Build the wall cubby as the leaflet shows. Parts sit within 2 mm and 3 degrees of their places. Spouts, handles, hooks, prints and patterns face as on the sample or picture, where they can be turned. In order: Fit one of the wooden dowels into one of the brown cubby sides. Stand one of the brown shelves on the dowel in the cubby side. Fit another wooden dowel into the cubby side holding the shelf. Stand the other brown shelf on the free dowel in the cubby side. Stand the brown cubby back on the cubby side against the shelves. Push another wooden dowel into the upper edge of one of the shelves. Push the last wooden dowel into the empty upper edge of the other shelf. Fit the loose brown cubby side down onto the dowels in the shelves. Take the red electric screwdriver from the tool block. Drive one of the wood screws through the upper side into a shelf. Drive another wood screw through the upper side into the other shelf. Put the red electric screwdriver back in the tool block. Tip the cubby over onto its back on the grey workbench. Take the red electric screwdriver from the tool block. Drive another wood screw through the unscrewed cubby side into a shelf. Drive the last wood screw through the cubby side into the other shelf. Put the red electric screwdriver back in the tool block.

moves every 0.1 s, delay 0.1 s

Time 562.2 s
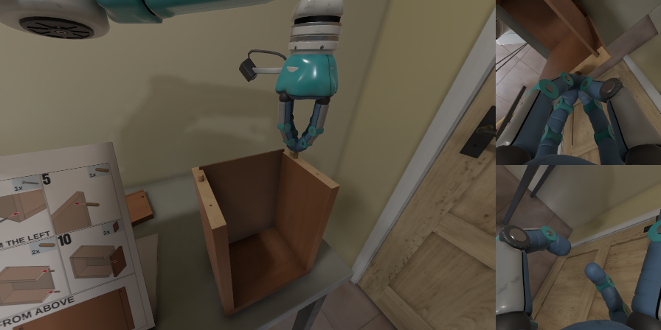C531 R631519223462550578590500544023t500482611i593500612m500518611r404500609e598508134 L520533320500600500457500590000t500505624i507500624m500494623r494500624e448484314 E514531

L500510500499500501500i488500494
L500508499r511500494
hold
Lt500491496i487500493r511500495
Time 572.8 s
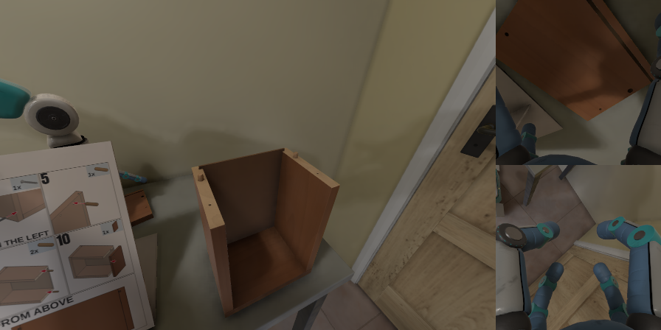C531 R598510286466582547581500558051t500468623i532500623m500532623r468500623e632436197 L408581336500600499440500580126t500583618i598500606m500418618r401500605e373484291 E514531

L500518499
L500517500
L500514500r497500498
L500508499
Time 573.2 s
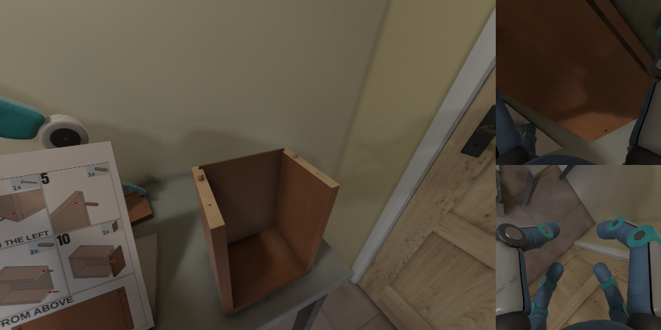C531 R598510286466582547581500558051t500468623i532500623m500532623r468500623e632436197 L408590336500600499441501581126t500583618i598500606m500418618r404500608e375490292 E514531

hold
L500499500
hold
Lt500488505i498500502m500514505r502500502
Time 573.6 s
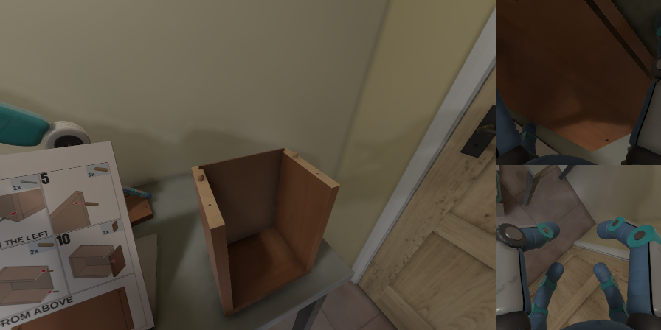C531 R598510286466582547581500558051t500468623i532500623m500532623r468500623e632436197 L408591336500600499441501581126t500583618i598500606m500418618r401500606e375490292 E514531

Lt500485505m500515505
Lt500486504r502500502
Lt500492502m500509502
Lt500494502m500510503r501500501
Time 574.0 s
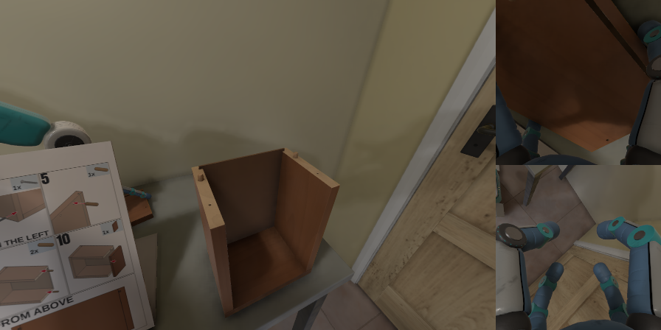C531 R598510286466582547581500558051t500468623i532500623m500532623r468500623e632436197 L408591336500600499441501581126t500570622i596500608m500429622r403500608e375490292 E514531

Lt500481505i498500502m500530505r503500503
Lt500468504i496500504m500549501r505500504
L500499499t500463502i495500504m500555497r506500505
Lt500462502i495500504r505500504
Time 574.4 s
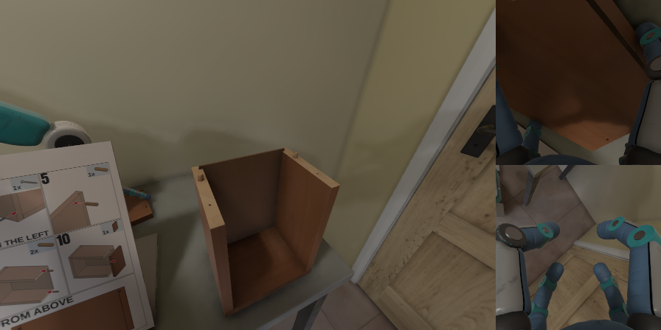C531 R598510286466582547581500558051t500468623i532500623m500532623r468500623e632436197 L408591336500600499441501581124t500569623i594500610m500432623r407500611e375490292 E514531

Li495500504r505500504
Lt500463501i495500504r505500504
Li495500504r505500504
hold
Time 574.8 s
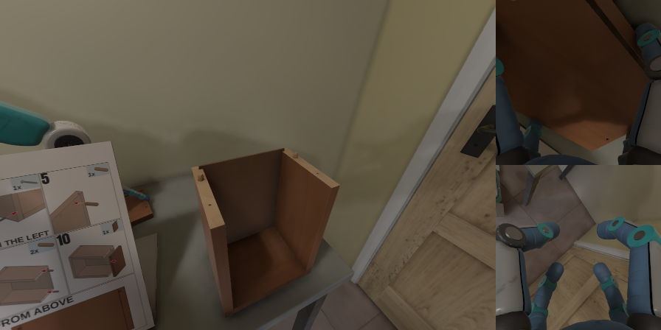C531 R598510286466582547581500558051t500468623i532500623m500532623r468500623e632436197 L408591336500600500441500581123t500568623i591500613m500432623r408500613e375490292 E514531

R500499500500499500500 L500497499i495500504r507500505
R504499499503497498500 L500487500
R508498498508495497500 L501474501
R512497497512493496500 L507465503501499499500i494500504e494479498
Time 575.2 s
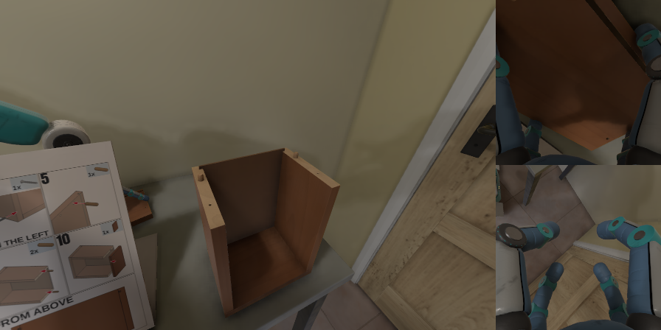C531 R600509286466580550579495561051t500468623i532500623m500532623r468500623e634439194 L409586336500600499441501581123t500568623i590500614m500432623r410500614e374487291 E514531

R514497497513491495500 L515463505503499497500e497478501
R514498498514490494500 L528468512505498494500e501488503
R514498500514490494500e512558477 L539475517506497491500e506497507
R512497501514490494500e506548483 L545477518506497490500
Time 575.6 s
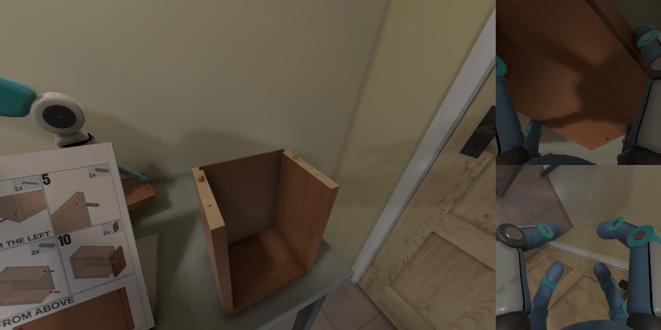C531 R606509286464571560568475569051t500468623i532500623m500532623r468500623e640461183 L420574341508599506438501579123t500568623i590500613m500432623r410500614e374482293 E514531

R508497503514489495500e503537489 L545476518507496490500
R497496509512488497500 L544474517507496490500
R486495517510486498500 L543474515506497489500
R478495521505488500500 L537477512505497490500
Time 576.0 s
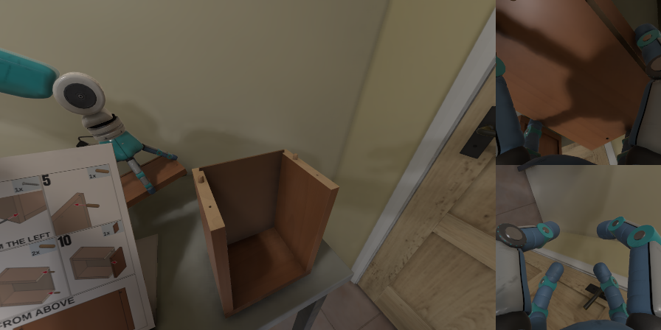C531 R606508289458562566555460573051t500468623i532500623m500532623r468500623e641473184 L437565348521597515435502576123t500568623i590500613m500432623r410500614e378482297 E514531

R474495522501490502500e505523533 L531478510504497492500
R471495522499491503500e504530536 L529477509504497492500
R465495525499492503500e501528544 L533473508504497490500
R459494529499492503500 L537467509505497488500
